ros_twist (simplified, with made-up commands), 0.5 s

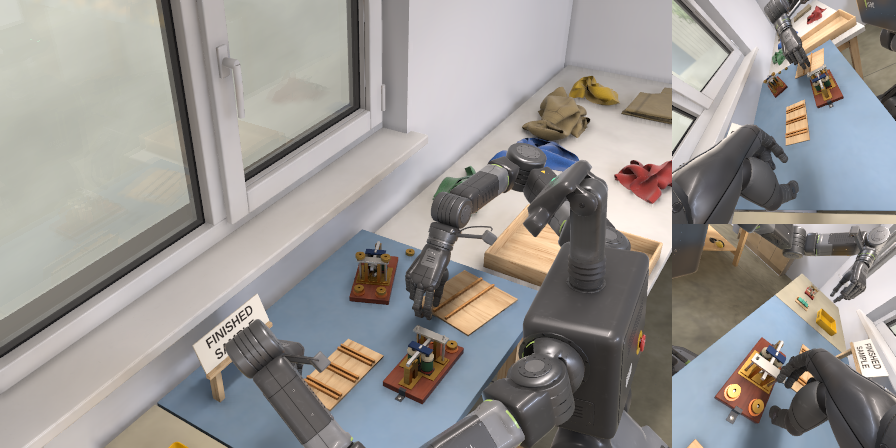R 352 -36 116, 1 1 -100, 9 100 1, 33, tips 15 23 124, 24 71 125, 6 71 125, -10 40 66, -22 39 59. L 449 379 192, 0 -1 -100, -26 97 -1, 17, tips 15 -24 124, 15 -69 126, 7 -43 74, -10 -40 66, -21 -40 59. Base. Camera -118 1156 1167, 43 -72 -54, -87 -49 -4

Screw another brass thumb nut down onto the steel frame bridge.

right_twist: {linear: {x: 0.089, y: -0.204, z: -0.050}, angular: {x: 0.00, y: 0.00, z: 0.13}}
right_gripper: {position: 0.033}
right_thumb: {thumb_x: 0.000, thumb_y: 0.000, thumb_z: 0.000}
right_index: {index_x: 0.000, index_y: 0.000, index_z: 0.000}
right_middle: {middle_x: 0.000, middle_y: 0.000, middle_z: 0.000}
right_ring: {ring_x: 0.000, ring_y: 0.000, ring_z: 0.000}
right_little: {little_x: 0.000, little_y: 0.000, little_z: 0.000}
left_twist: {linear: {x: 0.000, y: 0.000, z: 0.000}, angular: {x: 0.00, y: 0.00, z: 0.00}}
left_gripper: {position: 0.017}
left_thumb: {thumb_x: 0.000, thumb_y: 0.000, thumb_z: 0.000}
left_index: {index_x: 0.000, index_y: 0.000, index_z: 0.000}
left_middle: {middle_x: 0.000, middle_y: 0.000, middle_z: 0.000}
left_ring: {ring_x: 0.000, ring_y: 0.000, ring_z: 0.000}
left_little: {little_x: 0.000, little_y: 0.000, little_z: 0.000}
cmd_vel: {linear: {x: 0.000, y: 0.000}, angular: {z: 0.000}}
